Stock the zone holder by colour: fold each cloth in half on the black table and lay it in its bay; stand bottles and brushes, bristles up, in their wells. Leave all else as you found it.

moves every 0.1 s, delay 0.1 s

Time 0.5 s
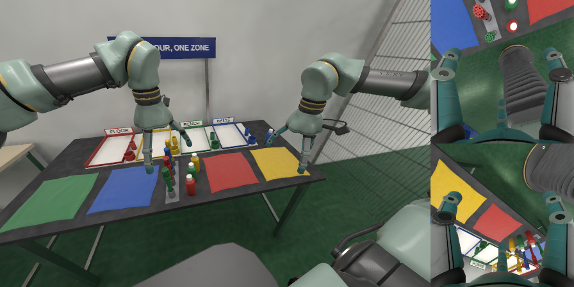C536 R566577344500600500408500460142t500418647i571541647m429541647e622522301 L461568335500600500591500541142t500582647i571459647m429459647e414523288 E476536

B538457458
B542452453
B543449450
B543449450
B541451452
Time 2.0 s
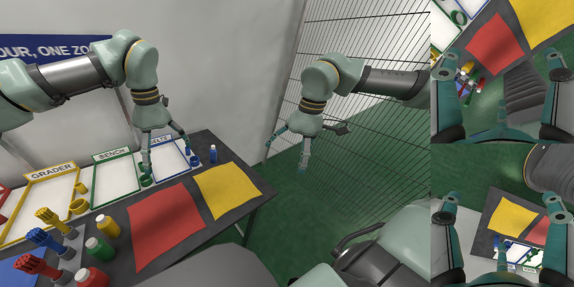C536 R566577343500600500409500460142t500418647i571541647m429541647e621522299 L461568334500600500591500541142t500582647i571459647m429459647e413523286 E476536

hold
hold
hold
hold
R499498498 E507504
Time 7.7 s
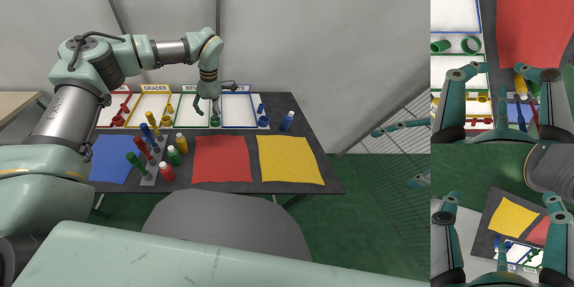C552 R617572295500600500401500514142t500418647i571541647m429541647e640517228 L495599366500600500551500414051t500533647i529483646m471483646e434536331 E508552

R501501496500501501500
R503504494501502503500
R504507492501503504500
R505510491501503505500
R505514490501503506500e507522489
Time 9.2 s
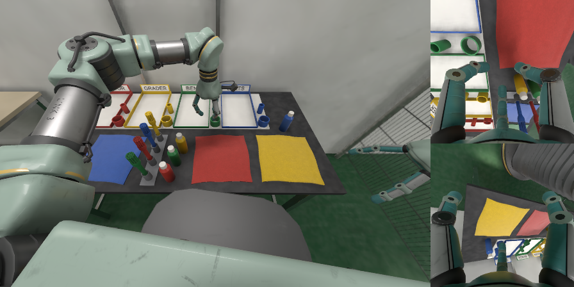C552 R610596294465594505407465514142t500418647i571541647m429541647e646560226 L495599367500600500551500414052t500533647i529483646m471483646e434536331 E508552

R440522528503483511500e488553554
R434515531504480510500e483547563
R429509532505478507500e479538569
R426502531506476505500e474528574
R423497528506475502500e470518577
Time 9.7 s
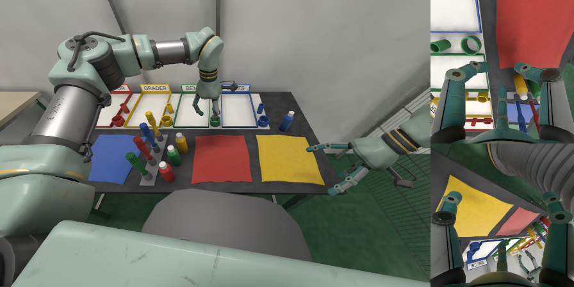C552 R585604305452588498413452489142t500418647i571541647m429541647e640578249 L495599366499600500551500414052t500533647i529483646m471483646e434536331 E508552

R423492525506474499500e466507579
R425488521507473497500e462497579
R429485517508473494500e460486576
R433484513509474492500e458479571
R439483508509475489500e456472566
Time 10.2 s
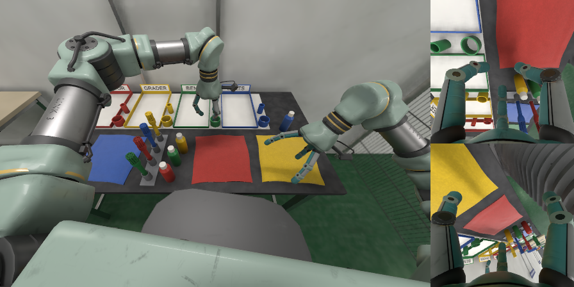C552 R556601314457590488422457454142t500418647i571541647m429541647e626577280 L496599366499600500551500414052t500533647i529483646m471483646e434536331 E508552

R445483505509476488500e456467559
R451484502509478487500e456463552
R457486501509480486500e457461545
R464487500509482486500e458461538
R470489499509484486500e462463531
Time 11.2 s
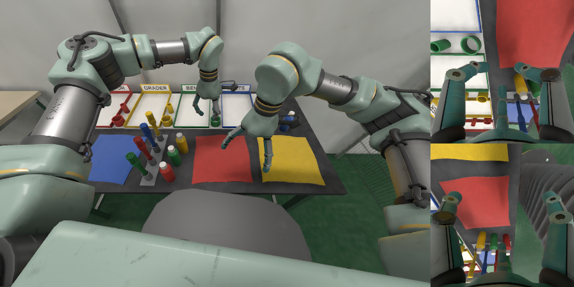C552 R528592316496600497447495415142t500418647i571541647m429541647e596550309 L496599366500600500551500414052t500533647i529483646m471483646e435536331 E508552

hold
R498498498502498498500
hold
hold
R500498499500500500500
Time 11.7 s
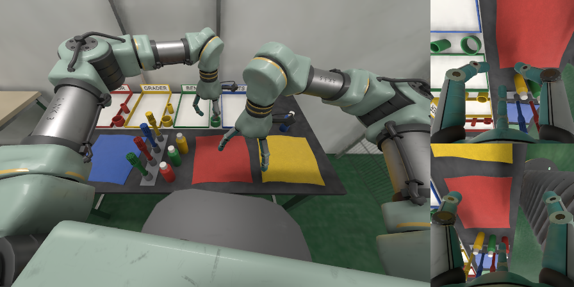C552 R526592316500600500451500413142t500418647i571541647m429541647e594547310 L496599366500600500551500414052t500533647i529483646m471483646e435536331 E508552

hold
Rt500501500i499500500m501500500 Li499500500
R497500499t500503501i496498502m504498502 L499500499
R493502498t500513504i483490505m517490505 L499502498
R489504497t500504500i497498500m503498500 L498505498
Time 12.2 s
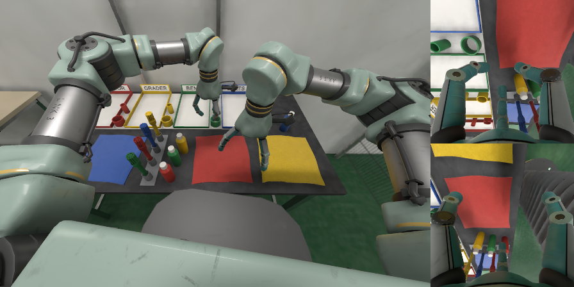C552 R526592317500600500451500413137t500423648i566538649m434538649e593548310 L496600366500600500551500414051t500533647i529483646m471483646e434536331 E508552

R486505497i500500498m500500498 L497507497t500499500m501500500e498511501
R484506498t500498498i504502497m496502497 L497508497
R482507498t500502499i500500498m500500498 L497509497
R481508498t500504499i498499499m502499499 L496510497m501501500
R480509497t500506499i497498499m503498499 L496511497
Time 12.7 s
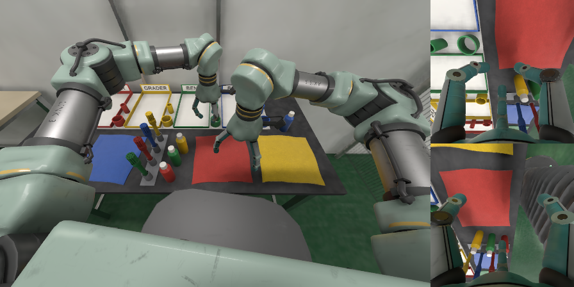C552 R519595316500600500451500413130t500427647i563536647m437536647e587550313 L495603365500600500551500414050t500532647i529483646m471483646e433540331 E508552

R480510497t500506500i497498500m503498500 L496512497i499501500
R479511497t500508501i489494502m511494502 L496512497t500499500i500501500
R479512497t500501500i497498500m503498500 L495513497t500497499i498502499m503501499
R479512497t500507500i496498500m504498500 L495513497t500499500i500500501m500500501
R479513496t500507500i493496499m507496499 L495514496t500498499i497501499m503502499
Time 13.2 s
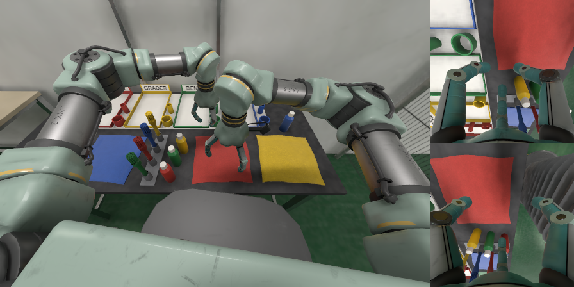C552 R511600315500600500451500413114t500435647i556532647m444532647e579553315 L493609365500600500551500414046t500531646i528485646m473484646e431543331 E508552

R479513497t500508499 L495514496t500500501i500500501m500500501
R479514497t500507500i492495500m508495500 L495514496i499500500
R480514497t500507500i496498500m504498500 L495514496
R481514497t500506500i496498500m504498500 L495514496
R481514497t500506500i496498500m504498500 L495514496i499501500m501500500
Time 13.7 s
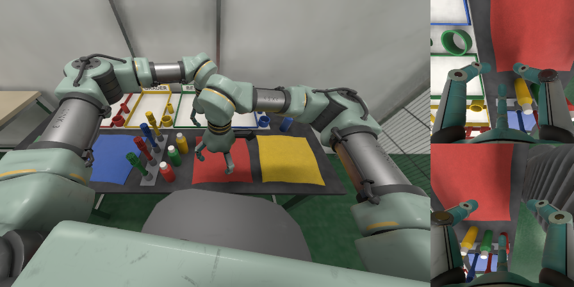C552 R503606315500600500451500413092t500447647i547527647m453527647e571557317 L491615364500600500551500414046t500531647i527484647m473484647e429547331 E508552

R482515497t500506500i496498500m504498500 L496514497t500500499
R483515497t500506500i495497500m505497500 L496514497t500499499
R484515498 L496514497m501501500
R486515498t500505500i495497500m505497500 L496514496
R487516497t500505500i496497500m504497500 L496513496
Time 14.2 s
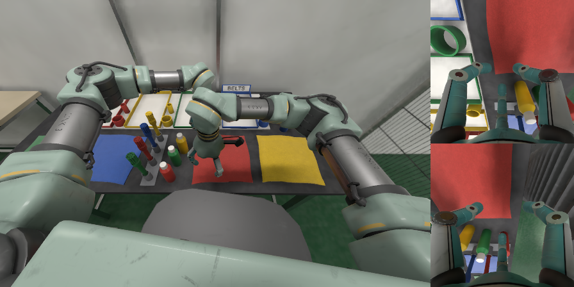C552 R496612314501600500451500413077t500455647i541524647m459524647e565562317 L489621363500600500551500414044t500530646i526485647m474485647e427551330 E508552

R488517498t500505500i495497500m505497500 L496512497i499500500
R488518498t500505500i496497500m504497500 L496511497t500498500i497502499m504502499
R488520498t500505500i495497500m505497500 L496511497t500495499i492504498m508505497
R489522498t500505500i495497500m505497500 L497510497t500500501i500500501m499500500
R489522498t500505500i495497500m505497500 L497509497t500500501i501499501m498499501
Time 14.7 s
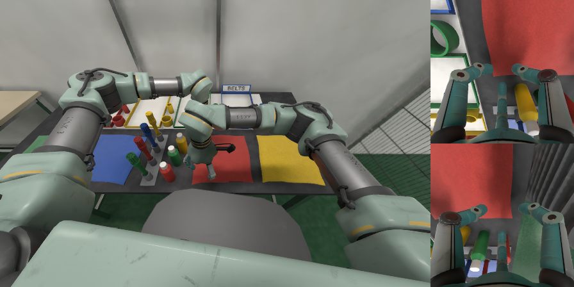C552 R491620314501600500450500413061t500463647i534519647m466519647e560567317 L487626362500600500551500414035t500527646i521488646m479488645e426554330 E508552

R490522498t500505500i495497500m505497500 L498508497
R491521498t500505500i495497500m505497500 L498507497
R493519498t500505500i495497500m505497500 L499506497
R495516498t500504500i495497500m505497500 L499505498
R497510498t500504499i495497498m505497498 L499503498
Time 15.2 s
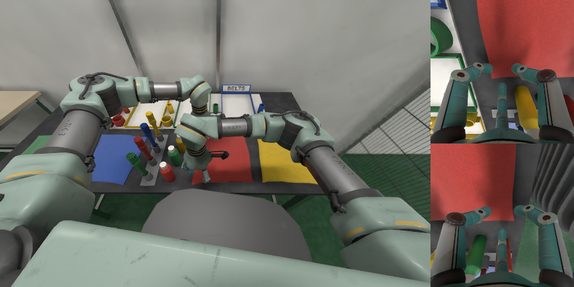C552 R487629313501600500451500413045t500471647i527515647m473515647e556573315 L486630361500600500551500414040t500528647i524486647m476486647e425556330 E508552

Rt500511496i486492494m514492494
R500501499t500504499i495497498m505497498
Rt500506498i491495497m509495497
Rt500494502i506504503m494504503
hold
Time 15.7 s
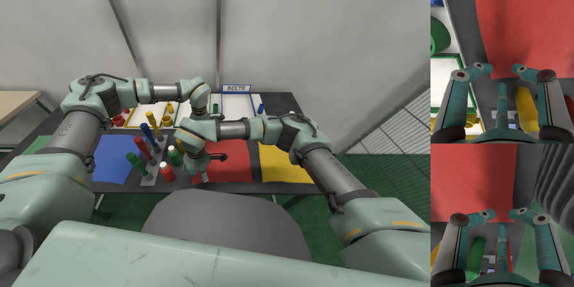C552 R486631313500600500451500413025t500478644i517510644m483510644e556574315 L486630361500600500551500414040t500528647i524486647m476486647e425556330 E508552

Rm493504503
Rt500498501
L501498498
R501498498 L502497498
hold
hold
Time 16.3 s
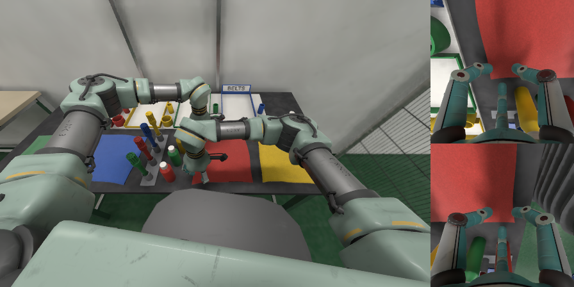C552 R486630313500600500450500413039t500472647i524514646m476514646e556574315 L486630361500600500551500414040t500528647i524486647m476486647e425556330 E508552

R501498499
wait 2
R501501499 L501502499
R501505499 L501505498
R501509499 L501509498
R501511500 L501511498
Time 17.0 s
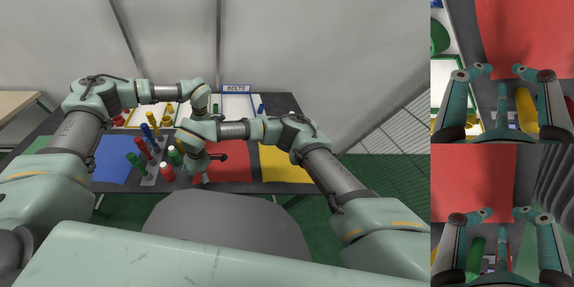C552 R486632313500600500451500413039t500472647i524514646m476514646e556575315 L486631361500600500551500414040t500528647i524486647m476486647e425557330 E508552

R501512500 L501512498
R501512500 L501512498
R501510499 L501510499
R501508499 L501508499
L501505498
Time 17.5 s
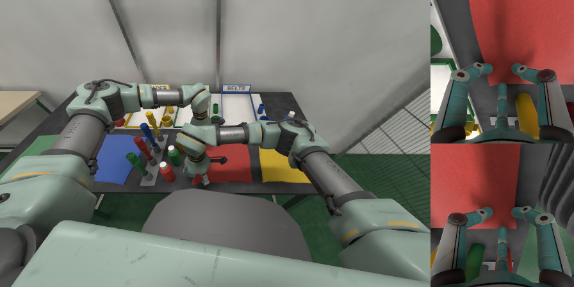C552 R487637313500600500451500413039t500472647i524514646m476514646e556578314 L486636361500600500551500414040t500528647i524486647m476486647e426560329 E508552

hold
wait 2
Lt500499499i499501499m501501499
Rt500505498i494497498m506496498 Li499502500
R501500500t500510496i488493495m512493495 Lt500499500m502501500
Rt500513495i484491493m516491493 Lt500497499i497503499m504502499
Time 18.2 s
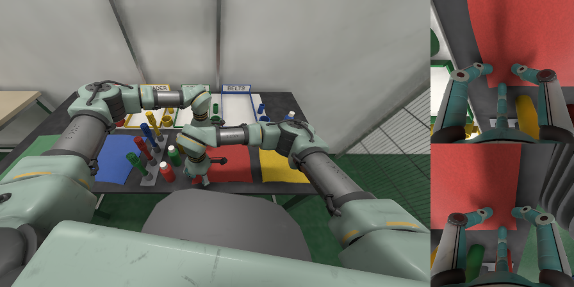C552 R487637314500600500451500413035t500474646i522513645m478512646e556578314 L486637361500600500551500414039t500527646i524486647m477486646e426560330 E508552

Ri489493495 Lt500493498i491505497m509505497
Rt500503500i497498500m504498499 Lt500489496i486508494m514508494
Rt500491505i511506506m489507506 Lt500490496i487508494m513508494
Lt500492497i490506495m510506495
R502499499t500494503i508505504m491505504 L502498498t500496500i496502499m504502499
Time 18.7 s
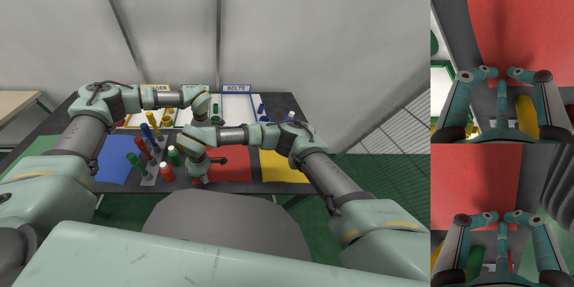C552 R487637314500600500451500413020t500480645i515508644m486509644e556579314 L486637361500600500551500414011t500516642i511494641m490494641e426561329 E508552

Ri504502502m496502502 Lt500508504i510494506m489494506
R502500500 Lt500509505i510494507m489494507
Rt500505498i494496497m505497498 L502499498t500506503
R502500500t500511495i486492493m513492494
Rt500515494i482489491m517490491 Lt500501501i503499501
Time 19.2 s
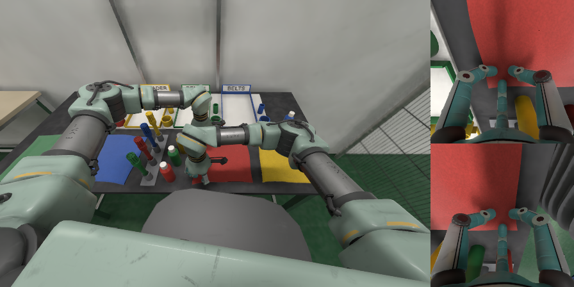C552 R487637314500600500451500413023t500480645i517510645m484510645e557578314 L487637361500600500551500414024t500521646i516490646m483490646e426561330 E508552

Rt500510496i488493494m512492494 Li503499501m497499501
Rt500491505i511506506m489506506 Li504499501
R501498499t500490506i511507507m489507507 L501499498t500498499i498501499m502501499
Rt500492504e501504499 Lt500495498i494504497m506504497
Rt500495502 Lt500492496i490506495m510506495
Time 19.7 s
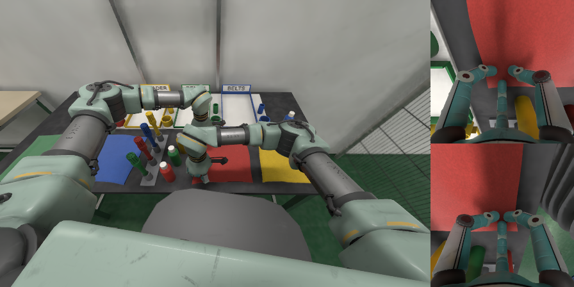C552 R487637314500600500450500413016t500483645i514508645m486508645e557579314 L487637360500600500551500414023t500520646i516490646m484490646e426561330 E508552

R501500500i504503502m496503502 Lt500492497i490506496m510506496
Rt500496501 Lt500496499i494504498m506503498
Rt500497501m495503501 L501498499t500506503i509495504m492495504
Ri504502501 Li510494505
Rt500501500i498499500m501499500 Lt500504503i507496504m493496504
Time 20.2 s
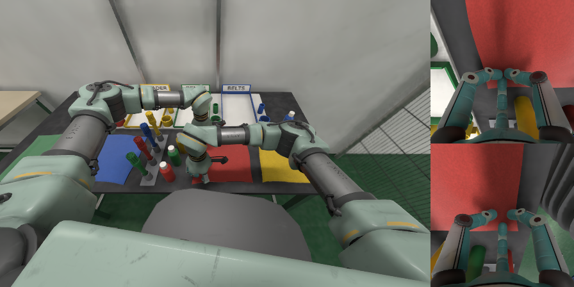C552 R487637314500600500450500413022t500481646i516510646m484510646e557579314 L487637360500600500551500414011t500515645i511494644m489493644e426560330 E508552

R501500499t500507497i491495496m509494496 L501499498t500501502
Rt500512495i484491492m516490492 Lt500499499i497501499m502502499
Rt500514493i482490489m518489489 Lt500494497i492505496m508505496
Rt500508497i490494495m510494495 Lm507505497
Rt500492504i508505505m492506505 L501499498i494504497m506504497
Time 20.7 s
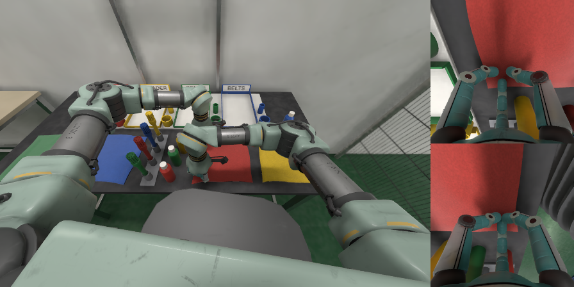C552 R487637314500600500450500413000t500491642i506503641m494502641e557579314 L487637360500600500551500414010t500514645i510494644m489494644e426560330 E508552

R501498499t500494503i504503503m496504504 Lt500493498i492505496m508505496
Rt500496503i506504504m494505504 Lt500491496i490506494m510506494
R502499500t500501500i497499499m502499499 L502498498t500490495i488507492m512507492
R502499500t500508496i490494494m510494494 Lt500504502i504497503m496497503
Rt500512494i484491490m516491490 Lt500506504i507495505m493495505
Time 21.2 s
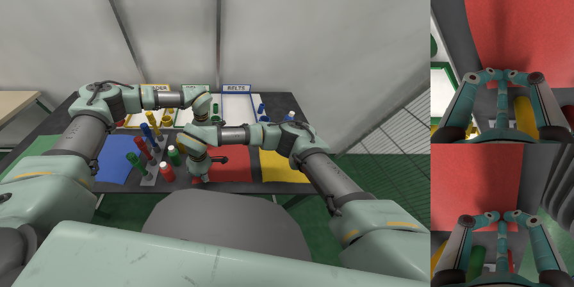C552 R487637315500600500451500413007t500487645i509505644m491505644e557579314 L487637360500600500551500414000t500509643i506498642m494498642e426561330 E508552

Rt500509496i489494494m511494494
Rt500504498i492497496m508497496 Li504497502m496497502
R501499499t500496504i506504505m495504505 L501499498t500497499i495502498m505502498
Rt500500501i498500500m502500500 Lt500492496i488507494m512507494
R502499500t500510495i486493491m514493491 Lt500485492i481511488m519511488
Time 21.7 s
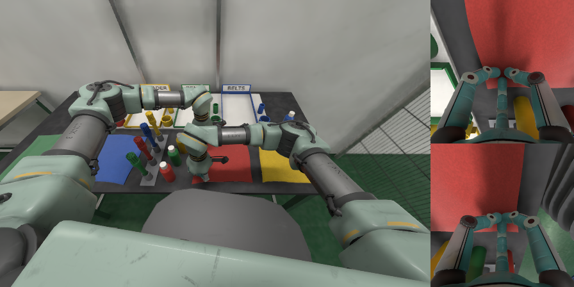C552 R488637315500600500450500413002t500490645i507503645m493504644e558579314 L487637360500600500551500414006t500512646i509495645m491495645e426560330 E508552

Rt500520487i474486479m525486479 L502499498t500482489i477513483m523513483
Rm523487481 Lt500481488i477513481m524513481
R501499500t500517489i477488481 Lt500502503i503498504m497497504
L501498498t500499500i496501499m504501499
Lt500489494i485508490m515508490
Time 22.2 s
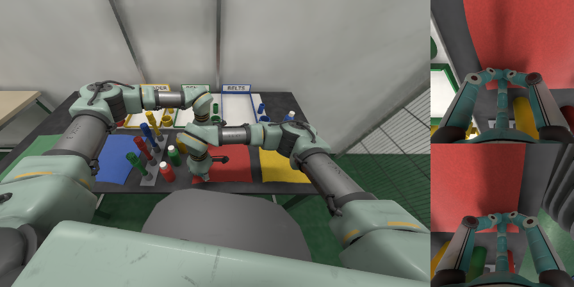C552 R488637315500600500451500413000t500493643i505502643m495502643e558579314 L488637359500600500551500414000t500508645i506497645m494497645e426560330 E508552

Rm523488481 Lt500498500i497501499m503501499
Rt500518489i476487481 Lt500492496i489506493m511506493
Ri476487480 L501499498t500484491i480511485m520511485
R502498499t500518488 Lt500478485i473515476m527515476
Rm524487480 Li473515477m527515477
hold
R501499499
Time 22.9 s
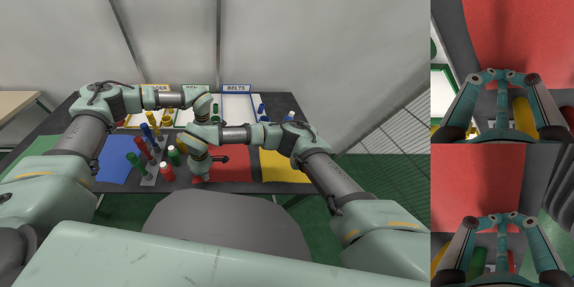C552 R488637315500600500450500413000t500493643i505502643m495502643e558579314 L488637359500600500551500414000t500507645i505498644m495498644e426561330 E508552

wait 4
R501497499 L501496499
R501495499 L501494499
R501492499 L502491499
R502490499 L502490499
R502489499 L502489499t500501502i501499502m500499502
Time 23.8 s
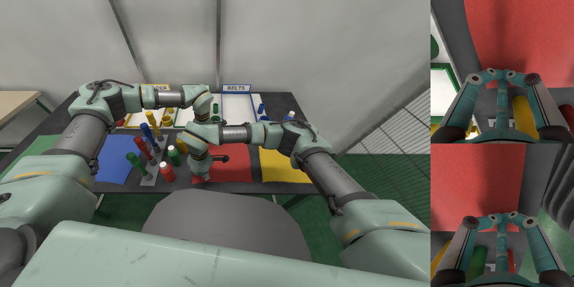C552 R488636315500600500451500413000t500493643i505502643m495502643e558578314 L488635359500600500551500414000t500507645i505498644m495498644e427559330 E508552

R502489499t500498503i501501503m499501504 L502489498t500499502i499500502m501500502
R501491499 L501490499
R501492499t500500502i499501502m500501502 L501492499t500497498i496502498m504502498
Rt500504500i496499500m503499500 Lt500491495i489506493m512506493
Rt500505500 Lt500495498i494503497m506503497
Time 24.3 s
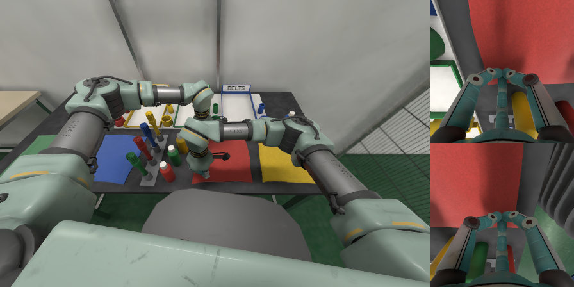C552 R489632315500600500450500413000t500491647i507504647m493504647e558576315 L488632359500600500551500414000t500508647i506497647m494497647e426557330 E508552

Rt500504498i495497497m505497497 Lt500495498
Rt500504498i494496497m506496497
R501499499500504500500t500503498i495497497m505497497 L500499499500496500500t500497498i496503497m505502497
R500499499501509500500t500502499i498499499m502499499 L500499498500491500500t500498499i498501499m502501499
R500499500501514499500t500495499i505503499m495503499 L500499498500486499500t500506499i505497499m495497499
R500499500501516499500t500498499i502501499m498501499e498497501 L500498497500484499500t500502500i502499500m498499500
